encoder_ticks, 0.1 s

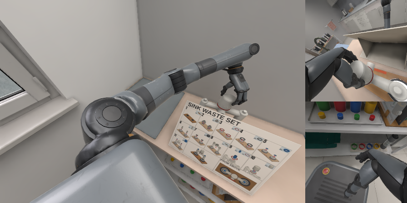R joints -14 13 -33 51 -148 15 -162, 190 -65 478, -37 37 -85, 90 -9 -43, 96, tips 17 -13 122, 29 106 123, 6 107 125, -18 107 121. L joints 73 33 -36 48 96 -97 -75, 678 144 1074, 2 0 -100, 21 98 0, 61, tips 17 -8 124, 27 -85 125, 6 -86 124, -14 -43 56. Torso joints 710. Base. Head 54 46. Camera 96 65 1466, 41 56 -72, 81 -59 0
1889,2192,1673,2631,366,2223,199,96,17,-13,122,29,106,123,6,107,125,-18,107,121,2879,2420,1637,2598,3138,947,1199,61,17,-8,124,27,-85,125,6,-86,124,-14,-43,56,710,0,0,2048,2663,2569

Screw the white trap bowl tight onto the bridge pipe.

1891,2193,1672,2631,368,2223,199,96,17,-13,122,29,106,124,6,107,125,-18,107,121,2883,2414,1634,2586,3136,947,1195,46,17,-22,123,27,-78,125,6,-79,124,-13,-43,56,709,0,0,2048,2661,2569
